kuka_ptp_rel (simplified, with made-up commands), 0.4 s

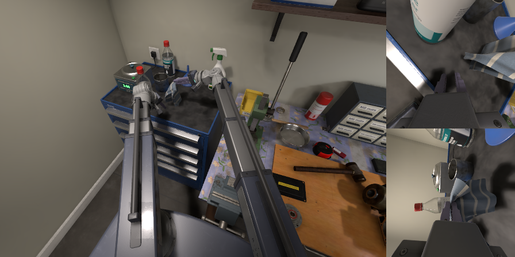R joints -29 183 183 64 -63 12, 725 417 207, 1 92 -39, 0 -39 -92, 3. L joints 33 49 74 17 -65 25, 607 457 94, 50 1 -87, 76 -48 43, 20. Torso joints 612. Camera 32 31 758, 59 24 -77, 38 -92 0

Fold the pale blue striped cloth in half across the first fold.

R: PTP_REL {A1 0.62, A2 -2.2, A3 -2.2, A4 -4.47, A5 -1.55, A6 1.74}
R: GRIP(5.2)
